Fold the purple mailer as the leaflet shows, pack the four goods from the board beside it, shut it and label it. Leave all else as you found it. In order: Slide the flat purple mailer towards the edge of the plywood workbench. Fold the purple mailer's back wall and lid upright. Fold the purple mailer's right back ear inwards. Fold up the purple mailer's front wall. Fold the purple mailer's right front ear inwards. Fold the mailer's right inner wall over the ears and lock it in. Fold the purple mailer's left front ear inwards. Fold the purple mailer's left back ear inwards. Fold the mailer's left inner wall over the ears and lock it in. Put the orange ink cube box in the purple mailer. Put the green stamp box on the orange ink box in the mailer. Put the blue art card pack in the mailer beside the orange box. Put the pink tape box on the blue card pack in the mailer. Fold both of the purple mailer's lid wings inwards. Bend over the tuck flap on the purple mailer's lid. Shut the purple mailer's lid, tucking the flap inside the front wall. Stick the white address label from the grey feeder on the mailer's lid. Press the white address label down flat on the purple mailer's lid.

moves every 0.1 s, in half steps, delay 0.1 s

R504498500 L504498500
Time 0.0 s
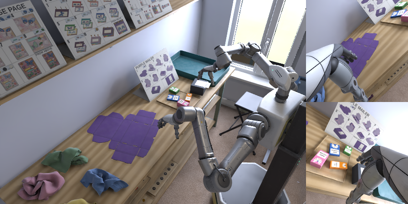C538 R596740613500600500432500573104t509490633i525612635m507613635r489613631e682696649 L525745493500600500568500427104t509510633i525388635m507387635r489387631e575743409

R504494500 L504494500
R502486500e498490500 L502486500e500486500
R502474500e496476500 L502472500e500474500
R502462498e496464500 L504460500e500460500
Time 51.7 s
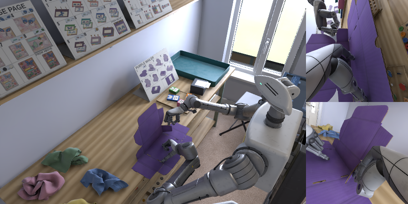C538 R527781537468588466409462485000t522548587i519552635m507547580r490543572e649758546 L516789488431573501499501400075t509510633i516385633m507453580r490457571e508751386

R470514436516510527500
R455516449518512527500
R448516463518512527500
R453514479513510521500
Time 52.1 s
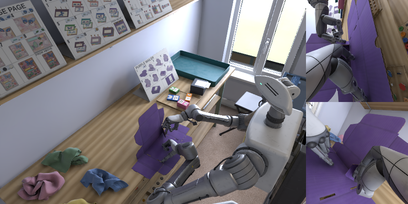C538 R520783525451584479416447486000t522548587i519551634m507547580r490543572e651769532 L516789488431573501499501400075t509510633i516385633m507453580r490457571e508751386

R464512492507506512500
R480508501504504506500i500502501
hold
Li511494498
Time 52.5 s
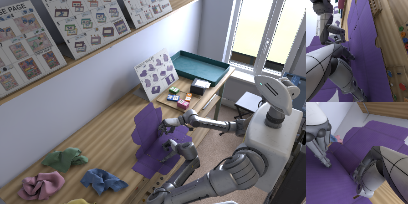C538 R513785524443581485420441486000t522548587i519551634m507547580r490543572e646774524 L516789488431573502499501400075t509510633i516385633m507453580r490457571e508751386

hold
R500500500i499502501
hold
R506498502498498498500
R537488516489492485500
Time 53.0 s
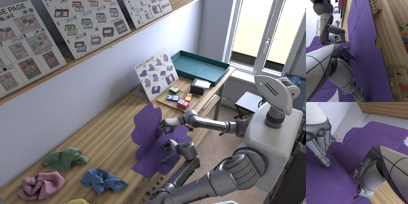C538 R513785524443581485420441486000t522548587i519552634m507547580r490543572e646774524 L516789488431573502499501400075t509510633i516385633m507453580r490457571e508751386

R568476536480486471500e535446586
R574472563474482460500e527422610
R561474578475482456500i500499500 Li511495498
R543470583473484456500
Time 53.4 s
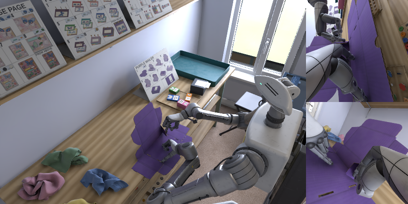C538 R524782530459587472413454486000t523548587i518553635m507547580r490543572e651765538 L516789488431572501499501400075t509510633i516385633m507453580r490457571e508751386

R523462580471488458500
R480454587466498466500
R438452594464510472500
R412452593464516474500
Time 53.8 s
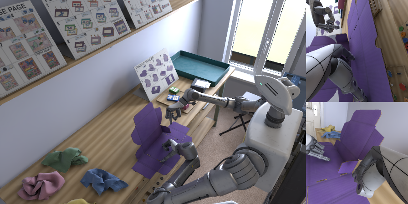C538 R529775546485587452404476486000t523548587i519551634m507547580r490543572e644749554 L516789488431572501499501400075t509510633i516386633m507453580r490457571e508751386

R407458576465514476500
R414472523477510484500
R428486469491506491500
R460490441
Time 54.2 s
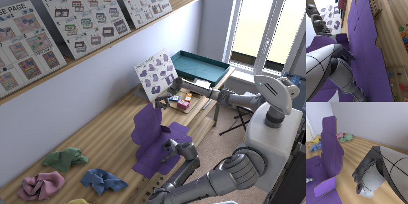C538 R510767558493574433400490499000t523548587i519551634m507547580r490543572e616736556 L516789488431573502498501400075t509510633i516386634m507453580r490457571e508751386

R492482441
R521480453 Li511494498
R534478466
R536484474
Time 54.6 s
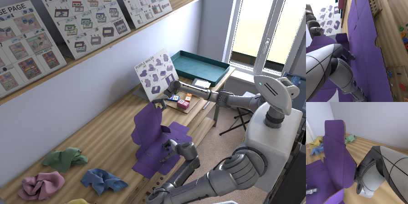C538 R509763547493575434400491500000t523548587i519551634m507547580r490543572e622740556 L516789488431573502499501400075t509510633i516385633m507453580r490457571e508751386

R529490480498500500500
R521494487
R512496499
R509500521
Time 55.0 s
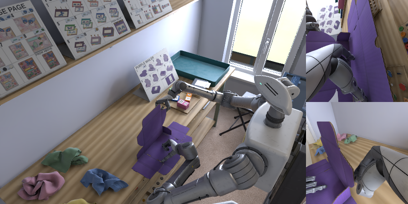C538 R514761543493574434400491501000t523548587i519551634m507547580r490543572e627741556 L516789488431573501499501400075t509510633i516385633m507453580r490457571e508751386

R511504543 Li511495498
R520504559
R530504560502498502500 L500512500
R557506524519490511500 L500498500
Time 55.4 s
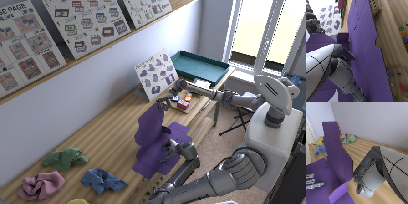C538 R517762550493574433400491501000t523548587i519551634m507547580r490543572e627740558 L516789488431573502499501400075t509510633i516385633m507453580r490457571e508751386

R580512475539478523500 L500480500490498497500
R596514446548472527500 L504468500493488488500i509495498
R596512438550472529500 L510464503499478478500
R592516436550474529500 L512470505504466468500i497499499
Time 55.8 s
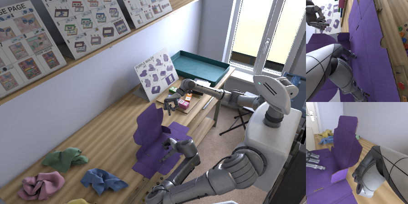C538 R531764550490586450403480485000t523548587i519551634m507547580r490543572e643743559 L516786488434575498502498400075t509510633i526385634m507453580r490457571e508750388

R587522431552478529500 L514480505508460462500i493502500e522522529
R577528423552482531500 L512484505509456458500i493502500
R565530416552488533500 L512486503509456458500i494500499
R560532412552492535500 L512488503511456459500
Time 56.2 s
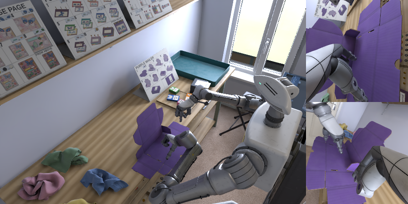C538 R549770537473595486414469459000t523548587i519551634m507547580r490543572e671751551 L520782489462591486532499405072t509510633i519391636m507453580r490457571e514756394

R556534409550494537500 L512488503511456459500
R550540407550496539500 L510488501511456459500
R542548405550498539500 L510488501509456458500
R528558402548500537500e564578314 L510490501509456460500
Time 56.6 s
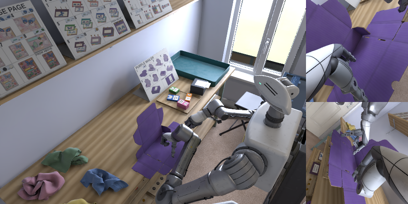C538 R558776522451586514423465446000t523548587i519551634m507547580r490543572e685761534 L523780490491599486555493417071t509510633i516392636m507453580r490457571e520761397

R514566401542502533500 L512492501511456461500
R500570404536504530500 L512492499511456459500e543526511
R490570411530504526500 L512494499511458461500e544526509
R476564430519502517500 L510508499508466468500e538524502
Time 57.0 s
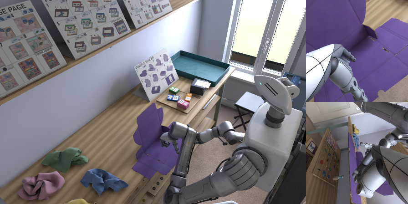C538 R561787504433565537431465437000t523548587i519551634m507547580r490543572e696774497 L527778491524597495574478437071t509510633i516393636m507453580r490457571e529767400

R471552454509500509500 L506520498505476478500
R477530477 L504518500503488490500
L502508500500496498500
hold
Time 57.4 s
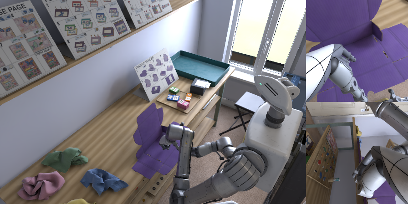C538 R556798494429555544433466434000t523548587i519551634m507547580r490543572e693778480 L529781491541591505580467450071t509510633i516393636m507453580r490457571e535771400

hold
L502498498500500500500
L500498498
R502500500 L504502498
R508500501 L510512497
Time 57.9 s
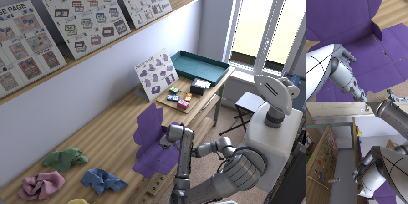C538 R556798494429555543433466434000t523548587i519551634m507547580r490543572e693778481 L529781491541591505580467450071t509510633i516393636m507453580r490457571e535771400

R504498504 L510520497
R491496509 L506522496500498500500
R479492515 L502518498
R473488518500500498500 L502522498i500494498
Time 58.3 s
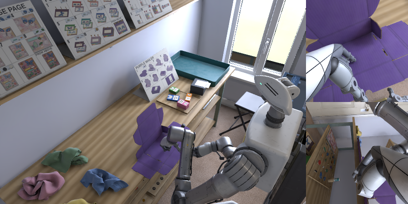C538 R556797495429555543433466434000t523548587i519551634m507547580r490543572e693778482 L530783491540591506581468450071t509510633i516393636m507453580r490457571e537772398

R479480515498500498500 L502522498i500493498
R492468505496498496500 L502522498i500491497
R500460500492498494500 Li500490496
R498454502491498489500 Li500489496
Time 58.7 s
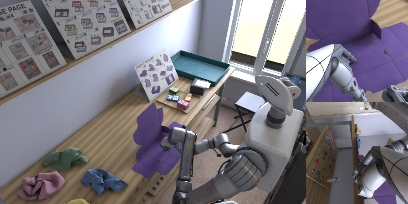C538 R552794498429557542433466434000t523548587i519551634m507547580r490543572e689779486 L530783491537592508582471450071t509510633i516394636m507453580r490457571e537773397

R489454509487500487500 Li500488496
R483454513483500485500 Li500487495
R479456515479498485500i499503501 Li499490496
R477458517479498483500i499504501e440504556 Li499494497
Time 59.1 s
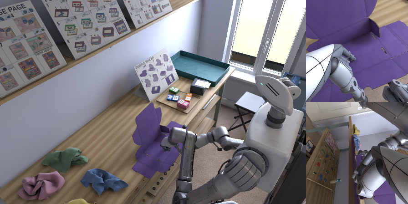C538 R551785499435568535430466437000t522548587i519548633m507547580r490543572e681780497 L530784491537593508582472450075t509510633i517384633m507453580r490457571e537773397

R473466520477498481500 L499518492492514494500
R469472522477498481500i500501500 L493520486492536499500i498497498
R473480520481500483500 L487522481492552503500i498498499
R485488511i500502501 L483522479492560503500i499499499
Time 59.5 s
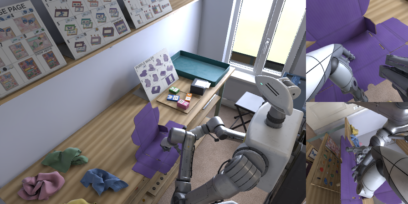C538 R546779502443579524427465441000t522547587i519550634m507547580r490543572e671780506 L530784490535594503577473442075t509510633i516384633m507453580r490457571e535772395

R496494502496500496500i500502501 L481522479494564506500
R500498500 L481522479494564506500i501498499
R498498500 L481520483496560506500i501498499
L481520487496554504500i502499499
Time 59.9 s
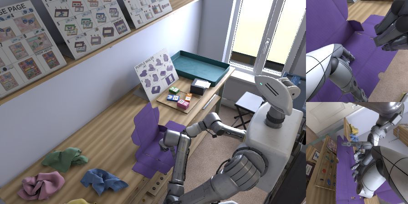C538 R544778503447582520425466443000t522548587i519551634m507547580r490543572e667780510 L525785486524597491548480415075t509510633i515386633m507453580r490457571e525766388

R514502507502500502500 L487518489496540502500i502500500
R539508519505500508500
R556518536499498510500 Li502499499
R559528556485496511500 L504516496490502495500i503499499
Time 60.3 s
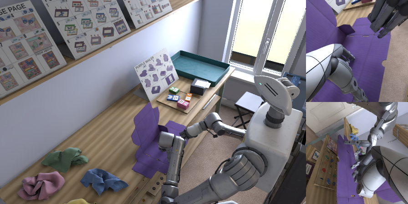C538 R547778505446581522426466442000t523548587i519551634m507547580r490543572e672779510 L522786485515598488524484404074t509510633i515386633m507453580r490457571e519762384

R550530569473496508500e588438568
R539526577472496506500e569430579
R513514571476498502500e531438582 Li504499500
R480502561482498499500
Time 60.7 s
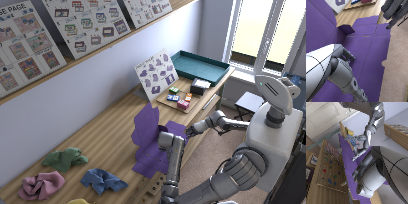C538 R558784519440580507430452447000t523548587i519551634m507547580r490543572e690764526 L522786485516598487524484404074t509510633i515386633m507453580r490457571e519762384

R449492545484496495500
R434490528483494491500 Li504498499
R429490508481494491500 Li504498499
R431490488481494491500 Li504498499
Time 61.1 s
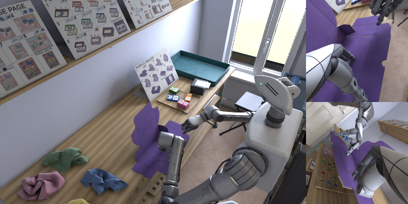C538 R549783527442582497430449451000t523548587i519551634m507547580r490543572e681760537 L521786485516598487524484404074t509510633i516386633m507453580r490457571e519762384

R438492468483494487500
R451496451487494481500e422520497
R466500440491494477500 Li504497499
R484500437491494477500
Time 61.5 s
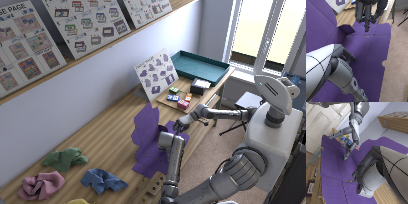C538 R537783521451586484427450454000t523548587i519551634m507547580r490543572e665762541 L521786485516598488524484404074t509510633i516386633m507453580r490457571e519762384

R497502446493496482500 Li505497499
R507502460497498490500
R506500494500500500500
R499496544505504514500 Li504497499
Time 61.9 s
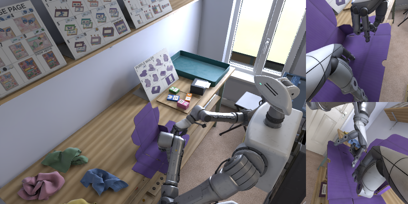C538 R536783510463590479422457454000t523548587i519551634m507547580r490543572e658765539 L521786485516598488524484404075t509510633i516386633m507453580r490457571e519762384

R509494579510506525500 L504516496492506497500
R537498587514508529500 L502516496492514499500
R558494570523504519500e580476509 L498516496492520501500
R561486546534498504500 L498516496492520501500
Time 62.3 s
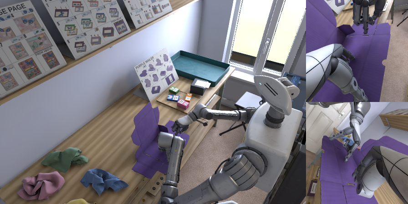C538 R539782524448585488428449453000t523548587i519551634m507547580r490543572e671760541 L521786485514598487519485403075t509510633i516385633m507453580r490457571e518761383

R552478527543494493500 L498518496494520500500
R551476521545492487500 L498518496494518500500
R551476521545492487500 L498516496492514499500
R553476521545492487500 L502516496
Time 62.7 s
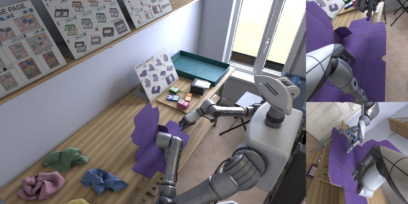C538 R549779531451587508428465440000t523548587i519551634m507547580r490543572e677755545 L519786484511599487510486401075t509510633i516385633m507453580r490457571e516759382

R541482519537494488500
R521490509520496493500 L506516496492504497500
hold
L504516496
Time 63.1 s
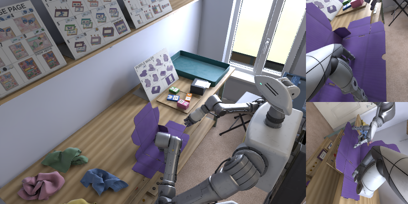C538 R558775535456586527430486430000t523548587i519551634m507547580r490543572e681749549 L519786484510599487507486401075t509510633i516385633m507453580r490457571e515759382

hold
R485496509492510494500
R460494528481528479500
R437492542474540468500
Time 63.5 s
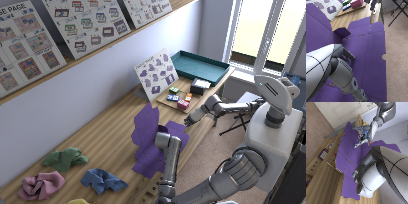C538 R556775536460588526426486434000t523548587i519551634m507547580r490543572e675750550 L519786484510599487507487401075t509510633i516385633m507453580r490457571e515759382

R431492546472546466500e379508518 Li504497499
R433492546472546466500e381500514
R435492546472546466500e381490514
R435494548474548466500e383484513
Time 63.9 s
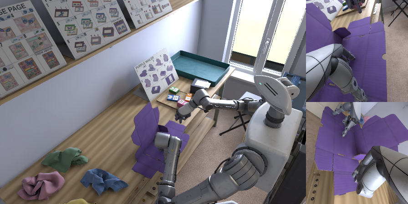C538 R545775544486598517409494459000t523548587i519551634m507547580r490543572e657751553 L519786484510599487507487401075t509510633i517386633m507453580r490457571e515758382

R433502546476550468500
R433510542482554471500
R435520538486556473500
R438526536490556475500
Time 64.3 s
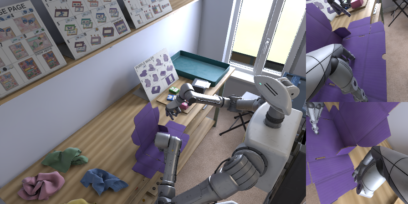C538 R532775553513599499401512492000t523548587i519551634m507547580r490543572e634747554 L519786484510599487507487401075t509510633i517385633m507453580r490457571e515759382

R440534534492556475500
R452542525495544482500 Li503497498
R475550512501524490500
R496550504502510498500
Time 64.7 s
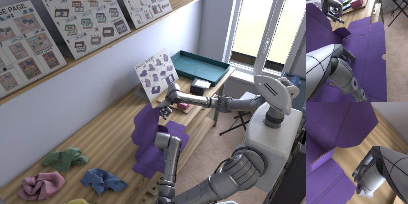C538 R521782559527595484408530526000t523548587i519551634m507547580r490543572e616745550 L519786484510599487507487401075t509510633i517385633m507453580r490457571e515759382

R506540500
R510522499
R514512493
R525510490i499503501 L506516496
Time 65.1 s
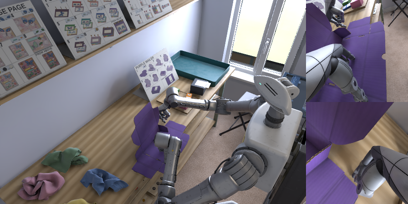C538 R520788559527595483410531531000t523548587i519549634m507547580r490543572e615747547 L519786484510599487507487401075t509510633i516385633m507453580r490457571e515759382

R533510488500504498500i499504501 L506516492490508499500
R537510488500510498500i498505502 L507516490490512499500i503498499
R537510486500512498500 L507514490490514497500
R535512486500510498500i499505502 L505514490490512497500
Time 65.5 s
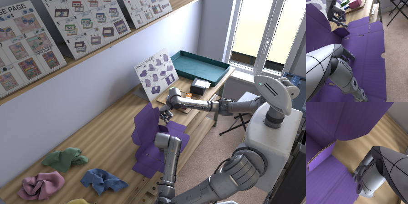C538 R525788557526595483411530534000t522547587i519549634m507547580r490543572e620750547 L519787483509599487503486401076t509510633i516383632m507453580r490457571e515758381

R531512488498508498500 L505514490490512497500i503500500
R525510490
R514508493498502498500i499504501 L504514494492506499500i503501500
R506490498500500500500 L504506494i503502501
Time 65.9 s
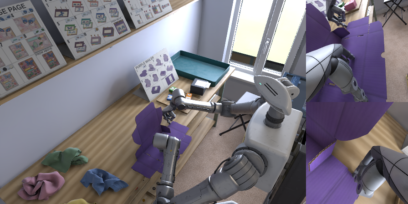C538 R530788556525595481413530540000t522548587i519551634m507547580r490543572e625752547 L519787482509599486497486401076t509510633i516383632m507453580r490457571e514757381

R502462500500498500500i499504501 L504490496
R512442493503484508500 L506474498490494497500i503503501
R534444474507466522500i500501500 L510466503492478495500
R555462459508450533500 L513468509495462492500i499499499
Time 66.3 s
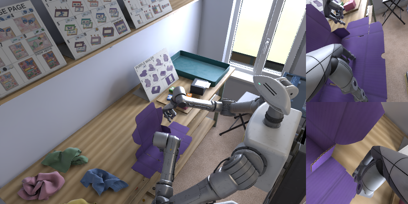C538 R531781555522596484410527534000t522548587i519552634m507547580r490543572e630751550 L520784482511598483499483401073t509510633i519389635m507453580r490457571e513756382

R563470454508444539500 L517478513495450490500i498498499
R563478452510444539500i500502501 L517488515495444488500i498497499
R563484448512446539500 L517494515495440488500
R564490440518448539500 L517494515495440490500i499497499
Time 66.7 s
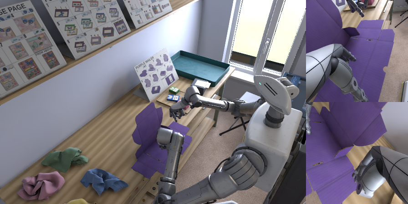C538 R542775546500600496400500498000t522547587i519550634m507547580r490543572e653755550 L523779485524596486533479408073t509510633i517390635m507453580r490457571e518761388

R565494430524454540500 L519492515495440490500
R564502416532458540500 L519492513497440490500
R562510406537464542500 L519492513497440488500
R559520398543470545500 L515500511497448490500
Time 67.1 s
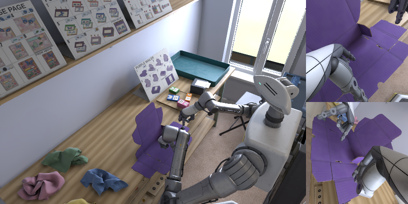C538 R552774535475597508407479469000t522548587i519552635m507547580r490543572e670757545 L527778488535594495562473427074t509510633i516388634m507453580r490457571e524765393

R555526393545474545500 L511514509496462494500
R541540392545480543500e590554351 L508520503498478496500
R523556393542488539500e569556328 L504514498498490498500
R505570398538496532500
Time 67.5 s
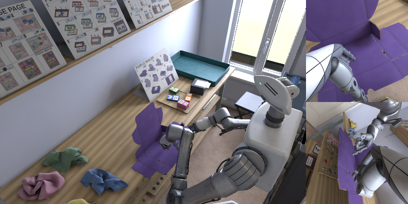C538 R562780513442576531425466443000t522548587i519552635m507547580r490543572e694770512 L530780491541591504579467448074t509510633i516388634m507453580r490457571e532770398

R494574405534500528500
R483572421525502522500
R472564442513502513500
R472548466
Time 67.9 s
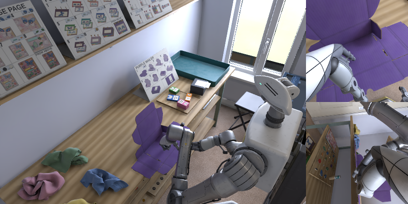C538 R560792497431558544431466436000t522548587i519552635m507547580r490543572e697775487 L530781491541591504579467449074t509510633i516388634m507453580r490457571e532770398

R485524485
L502498500
hold
hold
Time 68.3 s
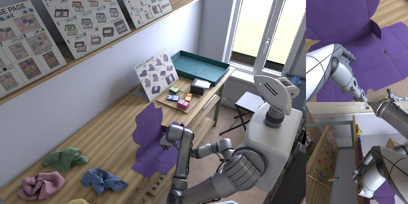C538 R556798493430555545431466436000t522548587i519552635m507547580r490543572e694778480 L530781491541591504579467449074t509510633i516388634m507453580r490457571e531770398

hold
hold
L500500500
hold
hold
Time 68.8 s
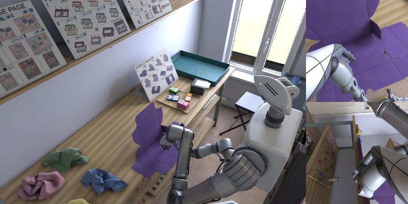C538 R556798493430555545432466436000t522548587i519552635m507547580r490543572e694778480 L529781491541591504579467449074t509510633i516388634m507453580r490457571e531770398

hold
R502500506500496500500 L504508500502498502500
R501500512 L506518500
R491500517500496500500 L506522500
R479498519 L502520500500498500500
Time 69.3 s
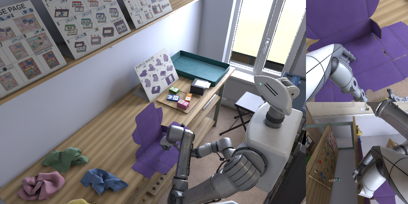C538 R556798495429556544433466434000t522548587i519552635m507547580r490543572e693777485 L530783491540591505580468449073t509510633i516388634m507453580r490457571e533770397

R471496520 L502522498
R471492520 L502524498
R481484513
R494476506498500498500 L502522498i501497499
